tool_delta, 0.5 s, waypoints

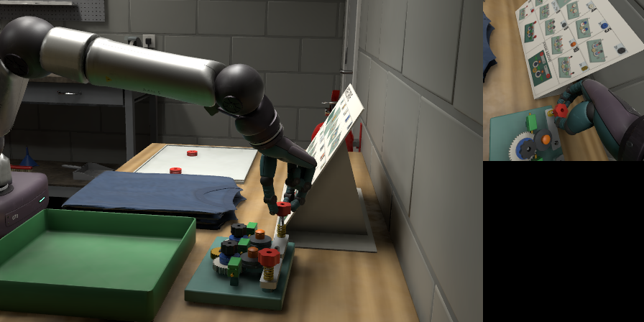R 77 310 964, 0 100 0, 77 0 63, 23, tips 14 26 124, 24 63 125, 6 65 125, -10 43 56, -22 42 51. Base. Camera 412, 0 24 97, 100 -2 0

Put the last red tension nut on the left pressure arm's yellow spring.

R501501503500500500486t501513497i499492498m500495498r500499500l501499501 B500500500
